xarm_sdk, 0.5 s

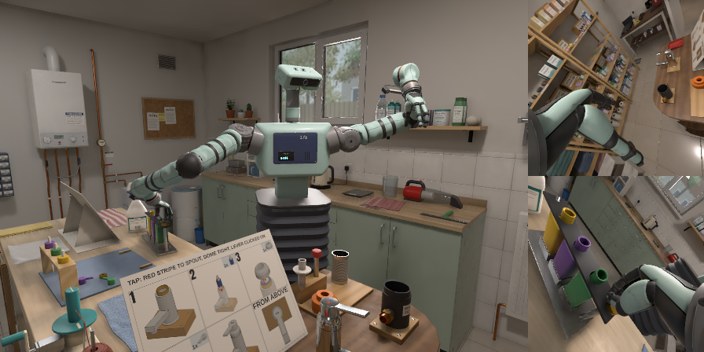R 11 -573 142, -1 0 -100, -78 62 0, 0, tips 19 40 99, 18 50 104, 3 55 105. L 315 366 562, 0 0 -100, -100 0 0, 81, tips 13 10 103, 18 -89 104, 3 -90 105. Base. Camera 1360 -246 571, -98 9 -17, 9 100 -1
right.set_servo_cartesian([11.2, -573.2, 142.5, 179.8, -0.3, -128.4])
right.set_gripper_position(0)
right.move_thumb(18.9, 40.5, 99.1)
right.move_index(17.7, 50.1, 104.3)
right.move_middle(3.5, 54.7, 105.1)
left.set_servo_cartesian([315.1, 365.5, 561.8, -179.8, 0.0, -90.0])
left.set_gripper_position(850)
left.move_thumb(12.7, 10.3, 103.3)
left.move_index(17.8, -89.0, 104.3)
left.move_middle(3.4, -89.5, 105.2)
base.move(0.0, 0.0, 0.0)

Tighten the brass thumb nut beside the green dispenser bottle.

right.set_servo_cartesian([17.6, -572.7, 141.8, 179.8, -0.2, -128.4])
right.set_gripper_position(376)
right.move_thumb(12.5, 15.1, 104.5)
right.move_index(17.7, 62.1, 105.3)
right.move_middle(3.4, 63.0, 104.8)
left.set_servo_cartesian([319.9, 365.8, 560.6, -180.0, 0.0, -90.0])
base.move(0.1, -0.1, 0.0)
